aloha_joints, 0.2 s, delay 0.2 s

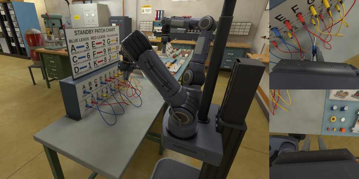R joints 49 -4 29 83 -17 93 -30, 337 -419 311, 0 0 -100, 14 -99 0, 26. L joints -4 36 44 91 -46 66 26, 475 -14 191, 23 -16 -96, -56 -83 1, 13. Torso joints 523. Base. Camera 19 797 544, 39 -81 -43, -90 -44 1
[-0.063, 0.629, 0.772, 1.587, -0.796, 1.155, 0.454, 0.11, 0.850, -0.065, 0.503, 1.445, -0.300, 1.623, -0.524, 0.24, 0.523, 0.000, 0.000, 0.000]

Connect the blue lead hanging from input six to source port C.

[0.043, 0.527, 0.723, 1.594, -0.777, 1.181, 0.588, 0.00, 0.850, -0.065, 0.503, 1.446, -0.301, 1.622, -0.524, 0.24, 0.524, 0.000, 0.000, 0.000]
